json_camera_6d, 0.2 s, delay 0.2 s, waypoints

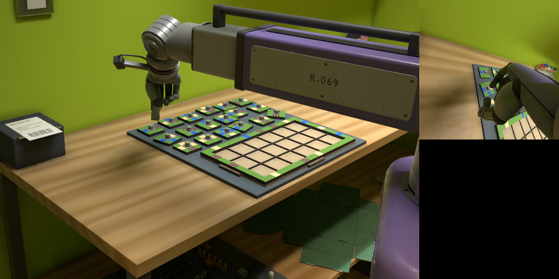R -121 -52 1152, -4 92 39, -11 -40 91, 9, tips 17 28 104, 18 67 105, 6 36 87, -9 31 78, -18 32 71. Camera 517, 4 -92 -40
{"arm": {"position": [-0.121, -0.052, 1.152], "rotation": [-0.993, 0.005, -0.118, -0.111, -0.395, 0.912], "gripper": 0.009, "thumb": [0.017, 0.028, 0.104], "index": [0.018, 0.067, 0.105], "middle": [0.006, 0.036, 0.087], "ring": [-0.009, 0.031, 0.078], "little": [-0.018, 0.032, 0.071]}}

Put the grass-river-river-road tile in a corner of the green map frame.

{"arm": {"position": [-0.108, -0.040, 1.201], "rotation": [-0.998, -0.060, 0.034, 0.055, -0.391, 0.919], "gripper": 0.009, "thumb": [0.018, 0.027, 0.104], "index": [0.018, 0.068, 0.106], "middle": [0.006, 0.037, 0.087], "ring": [-0.009, 0.031, 0.078], "little": [-0.018, 0.032, 0.071]}}
